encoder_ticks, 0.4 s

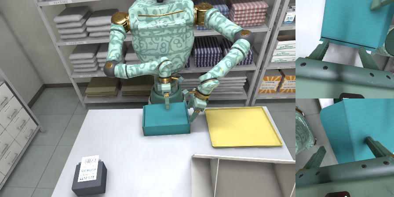R joints 69 13 -83 104 85 -116 34, 434 4 74, 29 1 -96, 96 2 29, 110. L joints 90 33 -101 82 120 -68 -26, 536 116 85, 1 -37 -93, -100 -2 0, 81. Torso joints 338. Base. Camera 1234 10 827, -74 -10 -66, -3 99 -11
2828,2199,1103,3235,3018,723,2433,110,3068,2426,900,2985,3418,1272,1748,81,338,0,0,2048

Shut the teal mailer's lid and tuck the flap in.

2817,2199,1100,3221,3018,737,2415,110,3059,2417,892,2976,3409,1274,1747,80,336,0,0,2048
